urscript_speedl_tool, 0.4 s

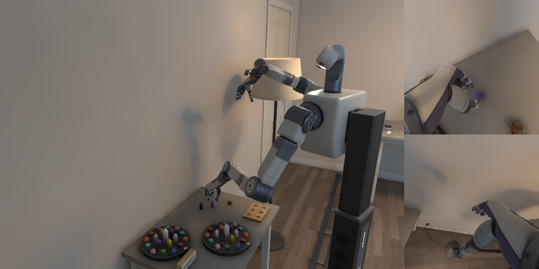R 252 314 1724, 0 100 0, -66 0 75, 96, tips 15 -12 123, 21 106 124, 4 106 125, -13 107 122, -28 104 102. L 41 832 1438, 0 100 0, 98 0 -19, 17, tips 15 -24 124, 15 -68 125, 7 -44 74, -10 -41 66, -21 -39 59. Camera 886, -1 30 95, 100 2 0

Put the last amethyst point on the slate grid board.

speedl(in_tool([0.000, 0.000, 0.000, 0.00, 0.00, 0.00]), a=5) # right
rq_move(0) # right
set_thumb([0.000, 0.000, 0.000]) # right
set_index([0.000, 0.000, 0.000]) # right
set_middle([0.000, 0.000, 0.000]) # right
set_ring([0.000, 0.000, 0.000]) # right
set_little([0.000, 0.000, 0.000]) # right
speedl(in_tool([0.000, -0.001, 0.039, 0.00, 0.00, 0.02]), a=5) # left
rq_move(237) # left
set_thumb([0.000, -0.006, 0.000]) # left
set_index([0.001, 0.012, 0.001]) # left
set_middle([0.000, 0.000, 0.000]) # left
set_ring([0.000, 0.000, 0.000]) # left
set_little([0.000, 0.000, 0.000]) # left
